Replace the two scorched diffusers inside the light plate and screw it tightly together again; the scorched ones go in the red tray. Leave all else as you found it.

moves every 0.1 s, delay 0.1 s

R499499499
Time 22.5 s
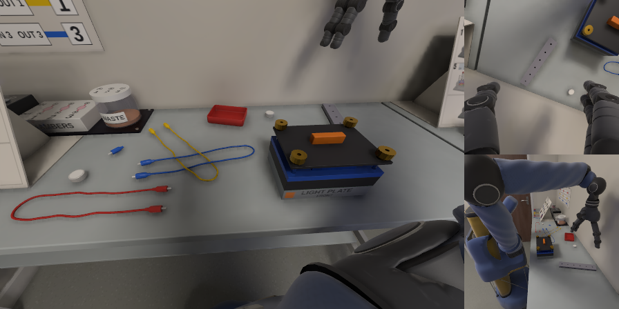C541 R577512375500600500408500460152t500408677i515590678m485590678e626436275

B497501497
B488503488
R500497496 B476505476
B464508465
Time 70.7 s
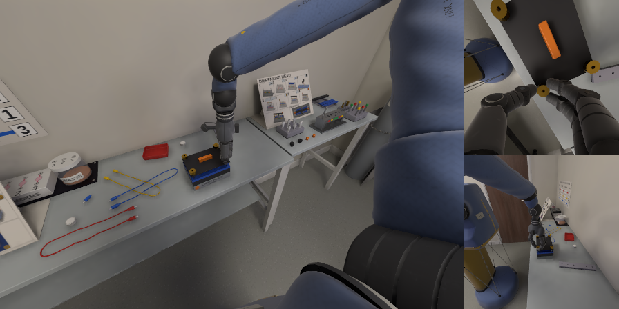C541 R494615380499600500502500600017t500480677i515518678m485520678e591481370

R498497499500535500500t500496500i500505500
R498499499500545500500i500504500
R499500499500547500500e503509504
R499499500500547500500i500501500
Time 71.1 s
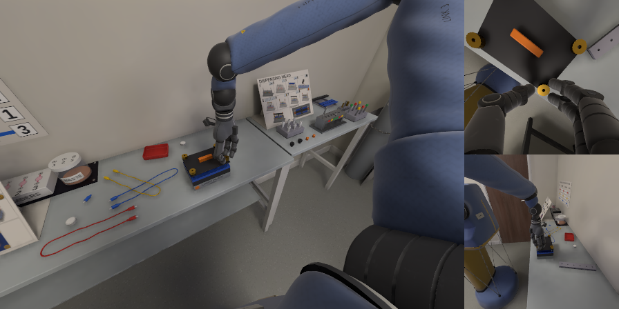C541 R494615380500600500553501585025t500476677i515523678m485523678e592483371

R499498500501546500500e503507503
R499498499501546500500
R499499499500547500500e502508503
R499500500500547500500
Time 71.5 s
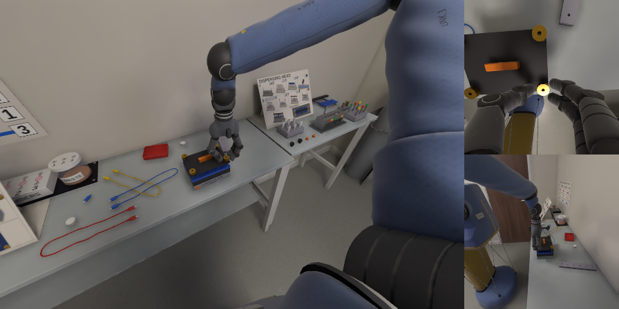C541 R494615381500600500596500529026t500475677i515524678m485523679e593486372

R499499500500546500500e503508503
R500498500500546500500
R500498499500547500500e503507503
R500499499500547500500
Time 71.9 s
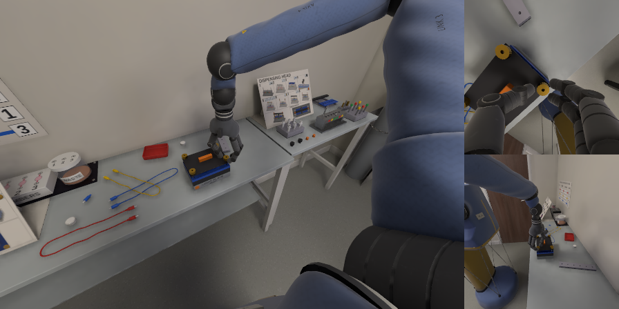C541 R494614381500600500591500459026t500475677i515524678m485523679e594488373

R500499499500547500500
R501499500500547500500e503507502
R501498500500546499500
R500498499500546499500
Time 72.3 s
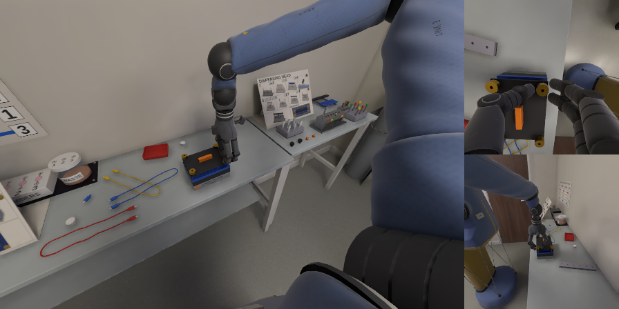C541 R494615382500600500540500409026t500475677i515524678m485523679e595491374

R500499498501547500500e504508502
R501499498501547500500
R501499498500546500500e504507502
R500499498500546500500
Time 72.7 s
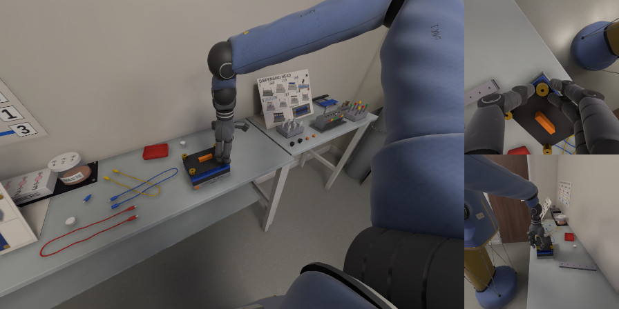C541 R495615381500600500470500405026t500475677i515524678m485523679e597493375

R499498498500547500500e503507502
R500499498500547500500
R501499498500546500500e504506501
R500499498500547500500
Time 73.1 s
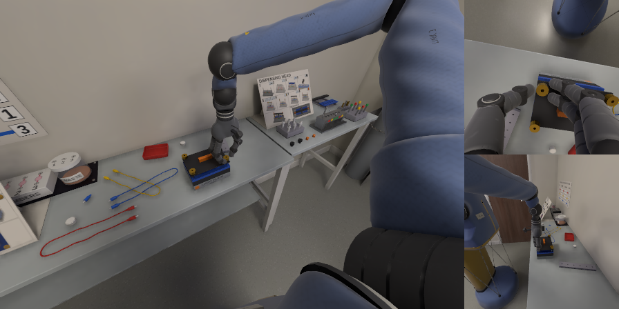C541 R495615381500600500414500448026t500475677i515524678m485523679e597496376

R499498497500547500500
R499499497500546500500e503507502
R499499498500546500500
R499498498500547500500e502507502
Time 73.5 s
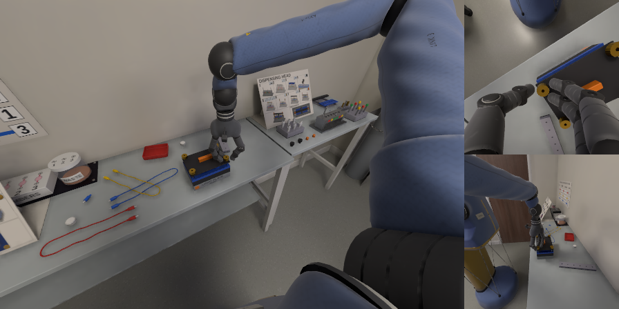C541 R495615381500600500402500518026t500475677i515524678m485523679e598498377

R499498497500547500500
R499499497500547500500e502505501
R499499498500547500500
R498498498500535500500
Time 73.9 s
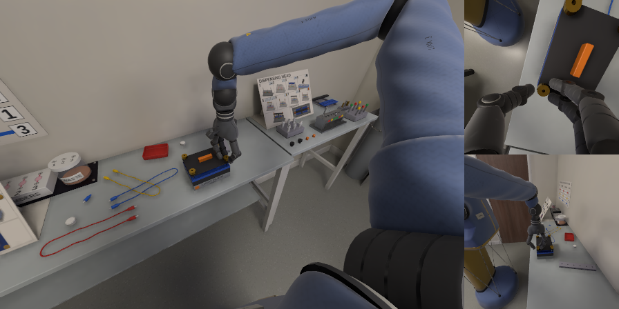C541 R495615380500600500438500579026t500475677i515524678m485523679e598500377

R499499498500516500500
hold
hold
hold
hold
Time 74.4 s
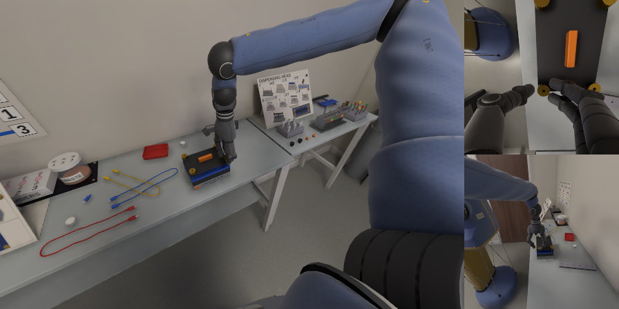C541 R494615380500600499458500591026t500475677i515524678m485523679e599501378

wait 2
R499500499t500506500i500495500m500494500
R499501500500498500500
R500501499t500506500i500495500m500494500
R500500499501498500500i500494500m500494500
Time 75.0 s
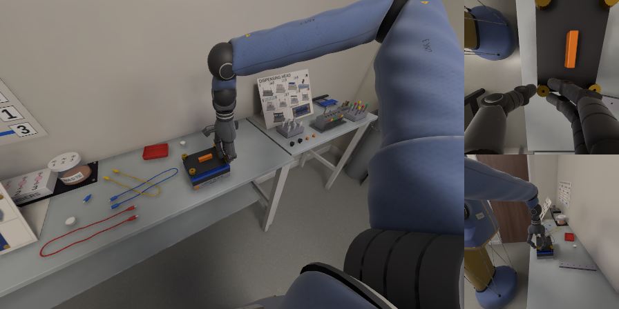C541 R494615380500600499457500590017t500480677i515520678m485519679e599501378

R499499499501498500500t500500499i500495500m500499499
R499499498500495500500t500503499i500499500m500497499
R500499499500479500500t500507498i500498499m500495498e501499499
R500499499500462500500t500511496i500495497m500491497
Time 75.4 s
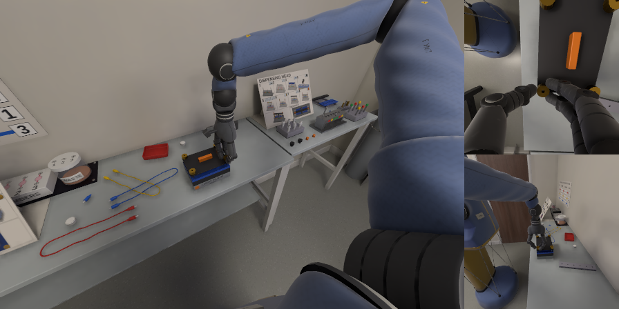C541 R494615380500600500449500586015t500480677i515517679m485518679e599502378

R500498499500455500500t500513495i500493496m500490496e500496498
R500498500500454500500i500493497
R500498500500455500500e500497498
R500498500500455500500
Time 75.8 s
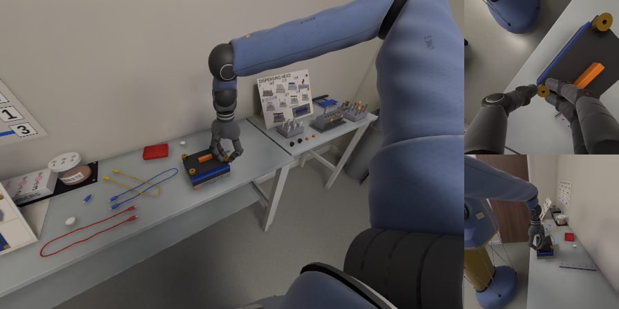C541 R495616381500600500406500534013t500482677i515516677m485517678e598499377

R499498500500454500500e499498499
R499498500500454500500
R499498500500454500500e499495498
R498498500501454500500
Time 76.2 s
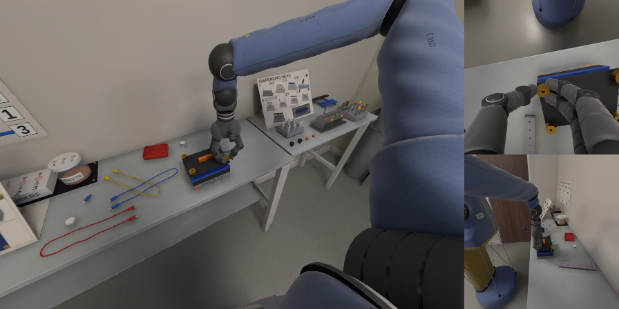C541 R495616381500600499406500465013t500482677i515516677m485517678e598498377

R498498499501455500500
R498498499500455500500e499496498
R498498499500454500500
R498498499500454500500
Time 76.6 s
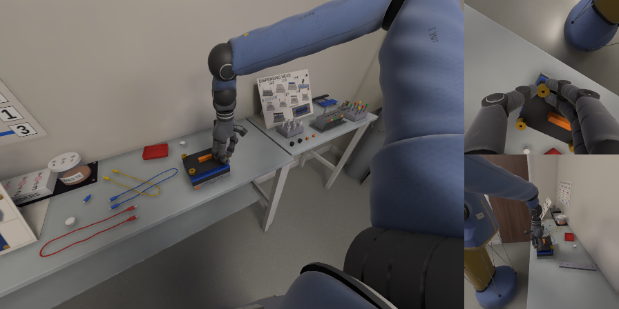C541 R495615382500600500451500413013t500482677i515516677m485517678e597495376

R498498499500455500500e498495498
R498498498500455500500
R498498498500453500500
R498498498500452500500e499495498
